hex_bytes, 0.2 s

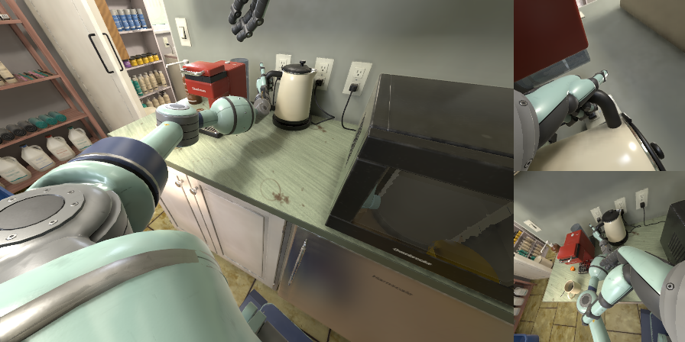R -70 -2 363, -76 59 26, 55 38 74, 96, tips 15 -12 123, 21 106 124, 4 106 125, -13 107 122. L 84 224 828, 76 -26 60, 64 10 -76, 0, tips 66 -95 80, 22 -36 64, 5 -35 59, -12 -34 50. Camera 417, -1 68 73, 100 1 0

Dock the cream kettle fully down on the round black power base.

80080080080080080000080080080080080080080080080080080080078C80F7DF7FB7F6808FFF800800800800800800800800800800800800
